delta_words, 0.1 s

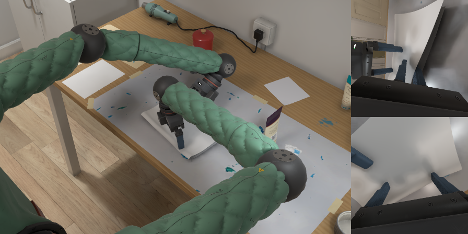R -5 1056 1006, 12 99 4, 33 0 -94, 110. L 44 1044 1100, -60 64 -48, 49 77 41, 17. Camera 1070, 0 70 72, 100 0 0

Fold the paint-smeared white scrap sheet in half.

R down 4 near 1 tipaway 0 close 1 L right 10 up 10 away 7
